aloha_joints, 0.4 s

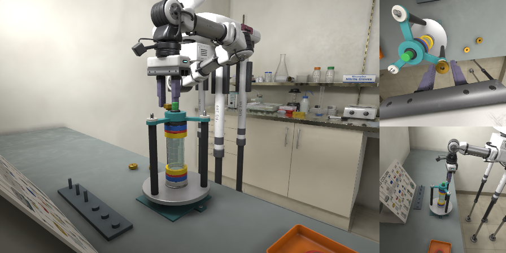R joints -89 110 83 95 69 94 -12, 643 313 242, 1 0 -100, 5 -100 0, 36. Torso joints 677. Base. Camera 1073 735 302, -76 -62 -20, -63 78 0
[-1.547, 1.926, 1.456, 1.665, 1.206, 1.637, -0.202, 0.33, 0.677, 0.000, 0.000, 0.000]

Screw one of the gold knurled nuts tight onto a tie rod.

[-1.548, 1.954, 1.481, 1.663, 1.180, 1.614, -1.181, 0.33, 0.676, 0.000, 0.000, 0.000]
